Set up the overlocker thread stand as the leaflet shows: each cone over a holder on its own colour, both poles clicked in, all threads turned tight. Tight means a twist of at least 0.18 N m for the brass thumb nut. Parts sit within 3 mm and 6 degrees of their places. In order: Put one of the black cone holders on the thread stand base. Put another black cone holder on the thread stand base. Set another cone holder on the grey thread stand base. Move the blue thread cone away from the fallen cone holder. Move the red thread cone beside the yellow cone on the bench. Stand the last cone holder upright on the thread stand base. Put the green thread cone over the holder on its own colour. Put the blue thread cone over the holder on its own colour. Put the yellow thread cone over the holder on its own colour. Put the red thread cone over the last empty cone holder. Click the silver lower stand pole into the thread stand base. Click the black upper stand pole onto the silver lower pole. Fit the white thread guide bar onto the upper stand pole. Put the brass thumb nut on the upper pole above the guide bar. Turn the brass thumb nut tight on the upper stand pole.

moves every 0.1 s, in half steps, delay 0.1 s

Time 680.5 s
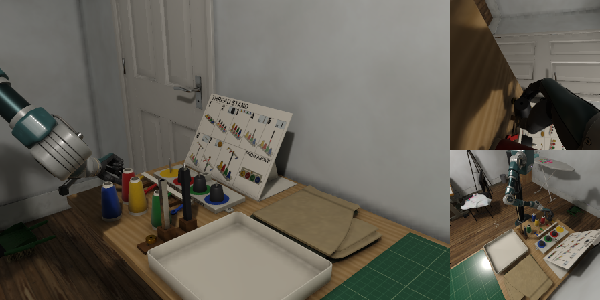C522 R407649553568566532473482595035t515521624i524571625m506572625r490540563l479539557e408581448

R501472502524524516500
R504474502524524516500m500489497r500500497l500500498
R506476503524524516500
R510476506524524516500t501522495r500501497l500500498e487512498
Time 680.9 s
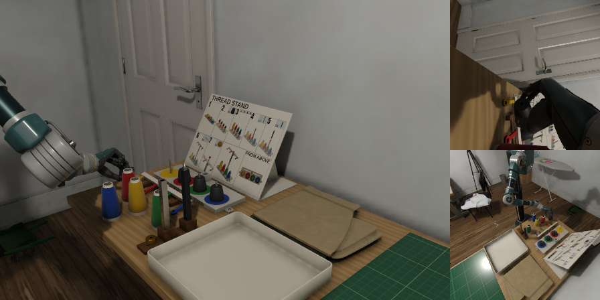C522 R408643554565569531494464593035t515521624i523570625m506571625r490540560l479540554e404585445

R510478508525524518500
R512480509524524516500
R513482506522524517500r499501498l500501499
R514482508524524516500
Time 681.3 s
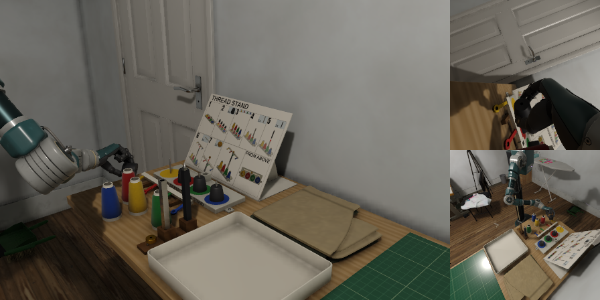C522 R411639556562572532516449585035t515521624i524570625m506571625r490541557l479540552e400588445

R515484510524524516500
R515486510524524516500t500522494r500502499l500501499
R517484509524524516500
R517486509524524516500
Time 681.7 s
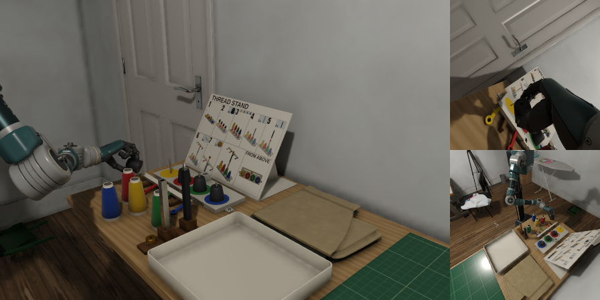C522 R415636558558574533537439570035t514521624i524570625m506571625r490543556l478541551e395593446

R518486510524524516500
R516488511524524516500e482516520
R518488510524524516500
R518490510524524516500
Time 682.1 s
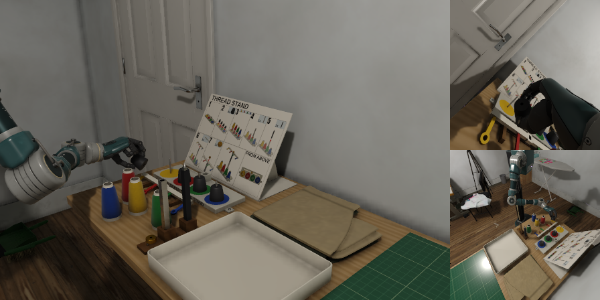C522 R419634561555575536556435551035t514521624i524570625m506572625r490543556l478542551e390597450

R518490510524524516500
R518490510524524516500
R518490510524524516500
R518492510522524517500
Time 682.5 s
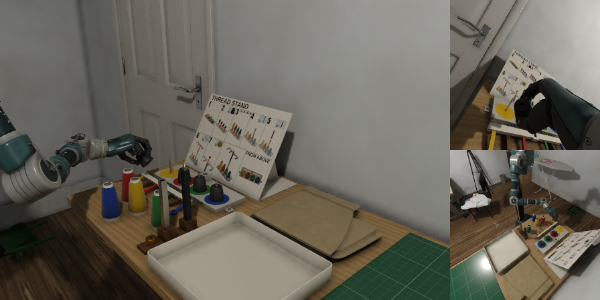C522 R423632563552576539571436528035t514521624i524570625m506572625r490543556l478542551e385601455

R518492510525524518500
R519492512525524518500t502521495
R518492510524524516500
R518490510524524516500
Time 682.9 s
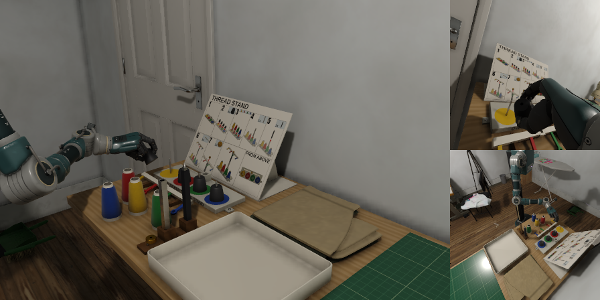C522 R427631566550575543583444504035t514521624i524570625m506572625r490543556l478542551e380604461

R518492510524524516500
R518492510522524517500e491506536
R518494510522524517500
R519492509524524516500
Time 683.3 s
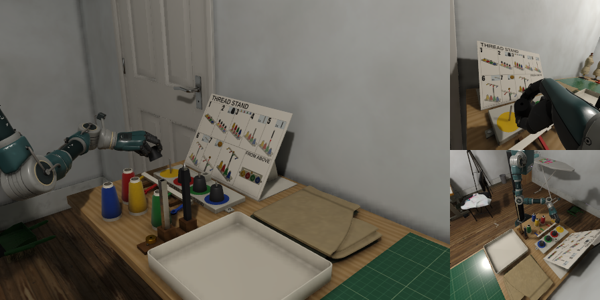C522 R432629569548574547587456480035t514521624i524570625m506572625r490543556l478542551e376606469

R518494510524524516500
R518492510524524516500
R518494510524524516500
R519494512524522516500
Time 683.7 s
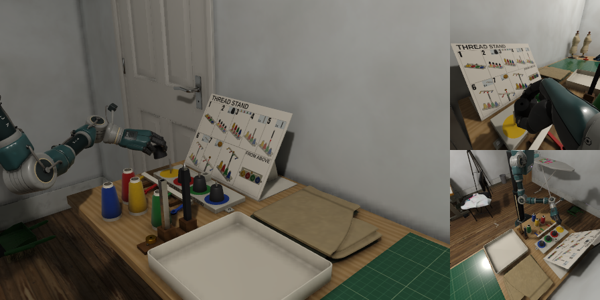C522 R436628572548572551586472458035t514521624i524570625m506572625r490543556l478542551e372607477

R518496510522522517500e505490536
R518496510523524519500e519486533
R519496512524524516500e526484531
R517502513517518513500e524486525
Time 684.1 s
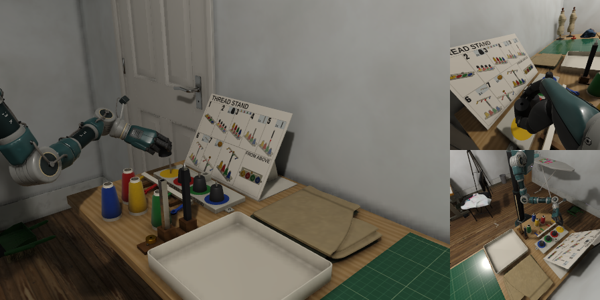C522 R441628574548569554580492440035t514521624i524570625m506572625r490543556l478542551e373605485

R515506510510510508500e520488518
R509504504
hold
R497496499502500499500
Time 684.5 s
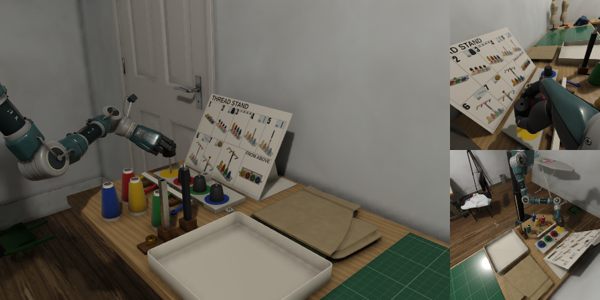C522 R444629576548568555575500434035t514521624i524570625m506572625r490543556l478542551e376603489

hold
R497498499500500500500
R497498499498500501500
R499498503488500503500
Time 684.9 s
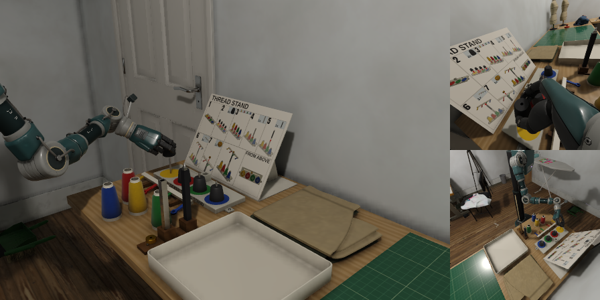C522 R444629576548568555575500434035t514521624i524570625m506572625r490543556l478542551e376603489

R500498504480500505500
R499500505486500504500
R497504502
R496518498
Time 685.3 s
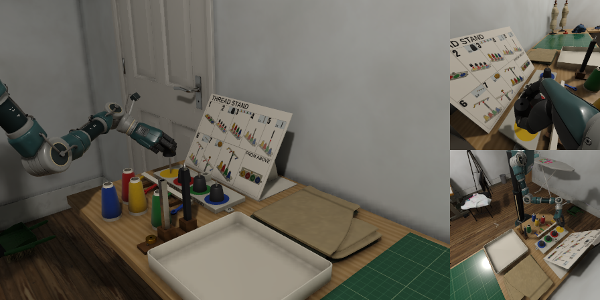C522 R444629577547574548575495434035t514521624i524570625m506572625r490543556l478542551e377602492

R496532498500500500500
R497552499
R498562501
R497560499
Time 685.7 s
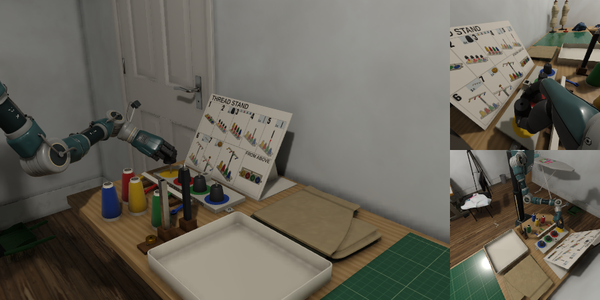C522 R444638577547574548575495434035t514521624i524570625m506572625r490543556l478542551e376602493

R497550499
R497532499
R497516499t502516497i499492498m500491497
Rt500505499i500497499m500497499
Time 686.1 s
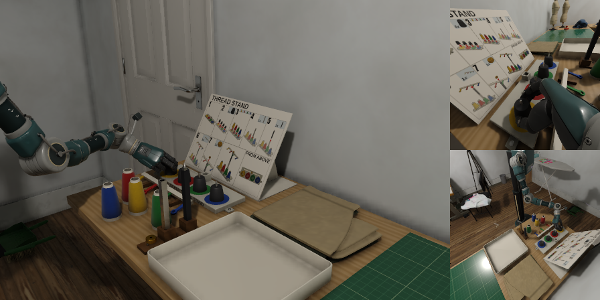C522 R444647577547574548575495434035t514521624i524570625m506572625r490543556l478542551e375602494

Rt500499500i500501500m500501500
Ri500502500m500502500
Rt500499500i500502500m500502500
R497498499500498500500t499498500i500502500m500502500
R497498499t500495500i500505500m500505500r500499501l500499501
R499498498500500500500t500497500m500504500r500499502e509496499
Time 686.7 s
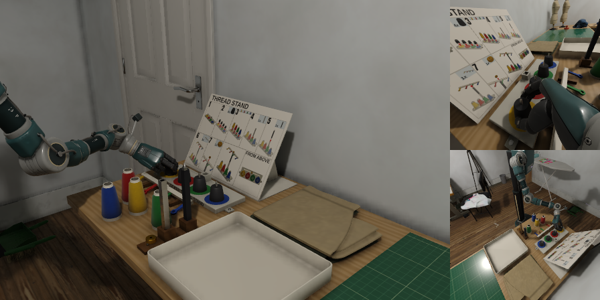C522 R444648577546574549576495435041t515518624i524573625m506574625r490543556l478542551e375602494

Rm500502500r500498506l501498505
Rr500499504l501499504
Rt500501500r500498506
Rr500499505l500500502
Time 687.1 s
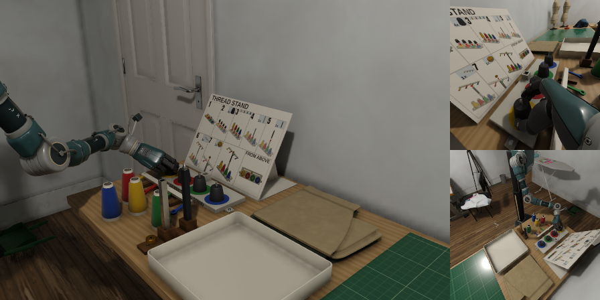C522 R444648577546574549576496435048t515515624i524577625m506578625r490541560l478540555e376602493

hold
R497496499l500500502
Rr500500501
Rl500500502
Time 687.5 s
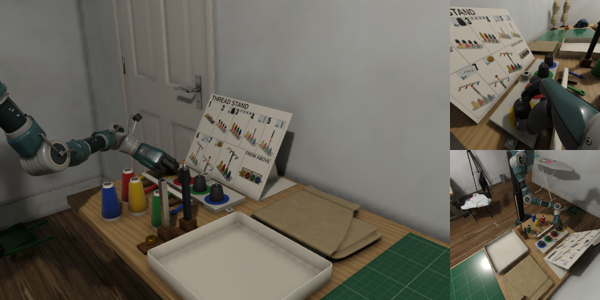C522 R444647577546574549576496435047t515516624i524578625m506578625r490540565l478540557e376602493

hold
Rl501500501
R494492494t500495500i500505500m500505500l501500501
R487478487
R480460470502502499500
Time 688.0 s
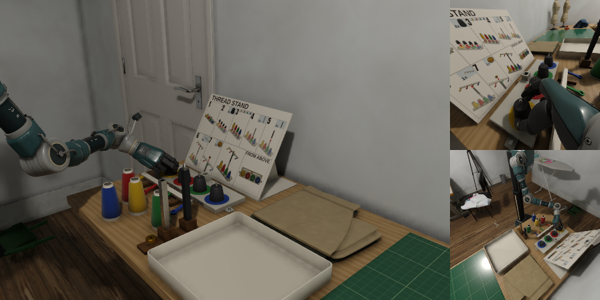C522 R443646576546574548576496435051t515514624i524580625m506580626r490540566l479539559e375602493

R471442452502506496500
R470434434504508495500
R472432421506510494500e490516432
R480434412506512494500e494512427
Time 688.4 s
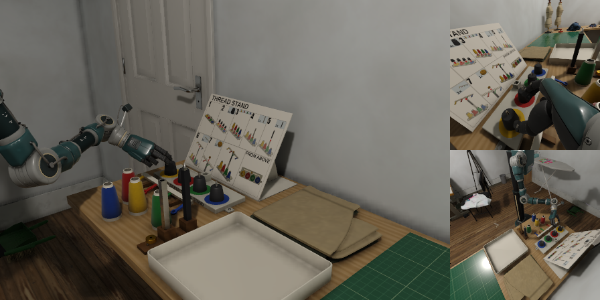C522 R438634565550572548573496432056t514511624i524582625m506582625r490540566l479539559e373606483

R488440405506512494500e495508424
R492448400506512494500e493504421
R496456395506512494500e492500416
R500464393506512494500e490496413
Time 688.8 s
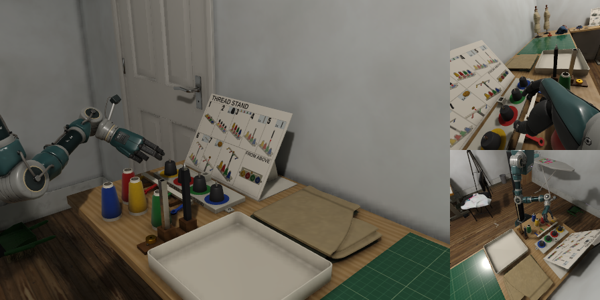C522 R436622545556568547567497426056t514511624i524582625m506583625r490540566l479539559e372608466

R500472391506512494500e486492410
R499482389506512494500e480488407
R498492387506512494500e475482403
R498502387506512494500e468476403
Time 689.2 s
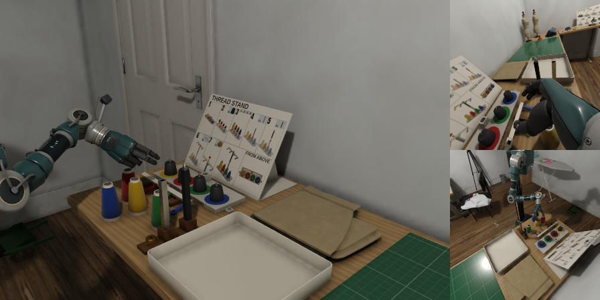C522 R437616522562564545560498420056t514511624i524582625m506583625r490540566l479539559e369606447

R499510389506512494500e462470404
R501516395506510494500e461466411
R502520401506510494500e461464423
R504522421504508495500e469470444
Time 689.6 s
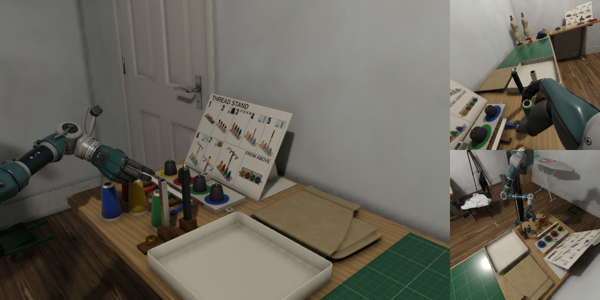C522 R438619498568559543554499416056t514511624i524582625m506583625r490540566l479539559e361600427

R505522450502506496500e482480466
R505516476
R503506494
hold
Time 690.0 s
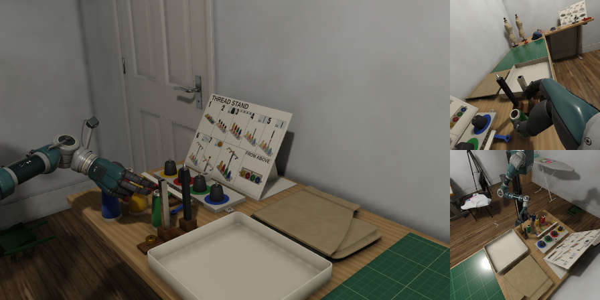C522 R440622488571557542551500414056t514511624i524582625m506583625r490540566l479539559e357595418

hold
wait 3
R498502504
hold
hold
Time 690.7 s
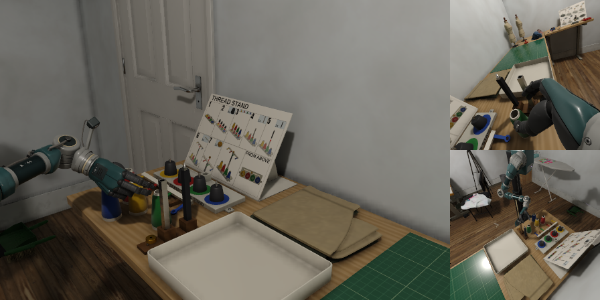C522 R440622489571557542551500414056t514511624i524582625m506583625r490540566l479539559e357595418

R498500501
hold
R499502503
R506512506
R512526509
R519542517
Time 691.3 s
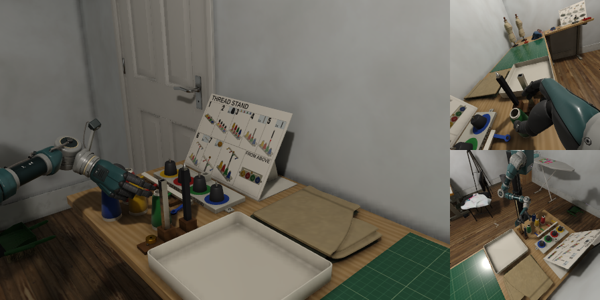C522 R441624489571557542551500414056t514511624i524582625m506583625r490540566l479539559e357596419

R524554521e517516529
R523552519e519514528
R520542514t501504500i500497500m500497500e516510523
R513528511t501506500i500495500m500495500
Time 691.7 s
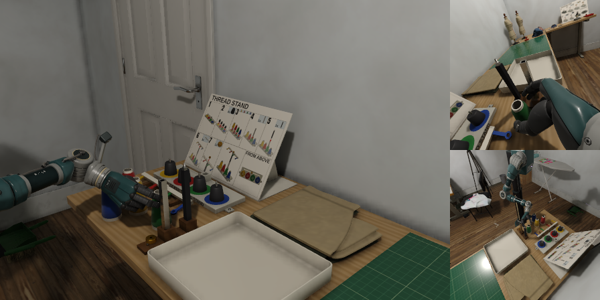C522 R446635493571557542551500414056t514511624i524582625m506582625r490540566l479539559e360599424

R507518508i500495500m500495500
R502510503t500505500i500495500m500495500
Rt500504500i500495500m500495500
Rt500504500i500495500m500495500
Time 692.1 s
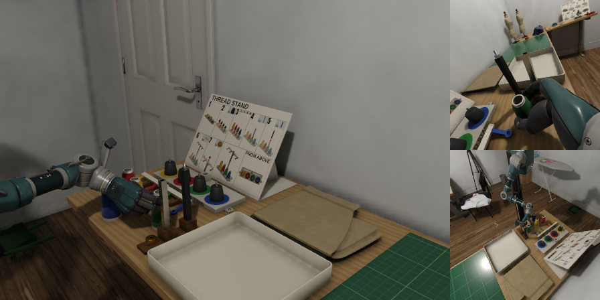C522 R448639494571557542551500414043t515518624i524576625m506576626r490540566l479539559e361600427

Rt500504500i500495500m500499500
Rt500499500i500495500
Rt500505499i500498500m500497499
R498496501t501514498i499495499m500492498r500500498l500500498
R498484501t501522495i499492498m500489497r500500497
R499468503t502522495i499490498l501500497
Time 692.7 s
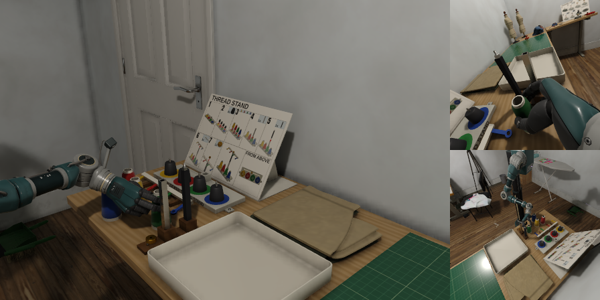C522 R448639494571557542551500414039t515519624i524572626m506574625r490540566l479540559e361600427

R505450513498498501500t502523494i499489497m499488496r500500497e520494498
R514438527498494501500r500500497l501501498e533494504
R526434547498492501500r500500497l500500498e545500522
R533440564498492501500m500488497r500500497l500500498e554506540
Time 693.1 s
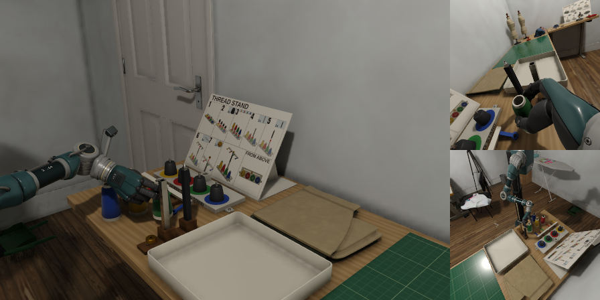C522 R449629497569558543553499415037t515521624i524571625m506573625r490540562l479540556e364599427

R539450577499490503500e559508556
R542462582499490503500r500501497l500501498e558508563
R543470584498490501500e557504569
R544474583498492501500e554500572
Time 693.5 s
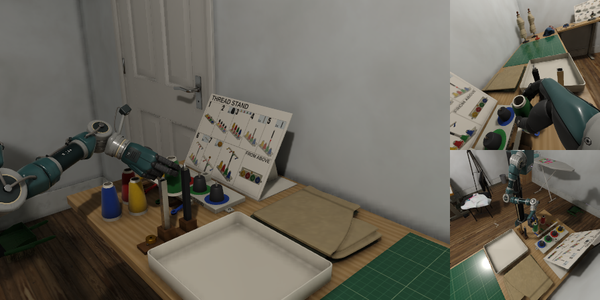C522 R457619513565560547558500419037t515521624i524571625m506573625r490540559l479540554e376601438

R544480586499490503500r499501499l500501498e549496575
R543482584499490503500e546494573
R538486575498492501500e540492567
R533490564498492501500r500501499e530490559
